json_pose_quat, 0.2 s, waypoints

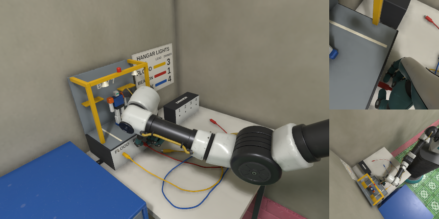R 606 -408 36, 42 20 -89, -43 -82 -39, 8, tips 18 30 106, 18 61 108, 7 45 63, -10 43 56, -22 42 51. Base. Camera 344 109 497, 28 -83 -48, -96 -28 -7
{"arm": {"position": [0.606, -0.408, 0.036], "rotation": [0.158, -0.936, 0.259, -0.178], "gripper": 0.008, "thumb": [0.018, 0.030, 0.106], "index": [0.018, 0.061, 0.108], "middle": [0.007, 0.045, 0.063], "ring": [-0.010, 0.043, 0.056], "little": [-0.022, 0.042, 0.051]}, "base": [0.000, 0.000, 0.000]}

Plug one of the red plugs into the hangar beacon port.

{"arm": {"position": [0.603, -0.407, 0.041], "rotation": [0.158, -0.935, 0.263, -0.179], "gripper": 0.014, "thumb": [0.017, 0.027, 0.106], "index": [0.018, 0.067, 0.108], "middle": [0.007, 0.043, 0.070], "ring": [-0.010, 0.042, 0.061], "little": [-0.022, 0.041, 0.054]}}
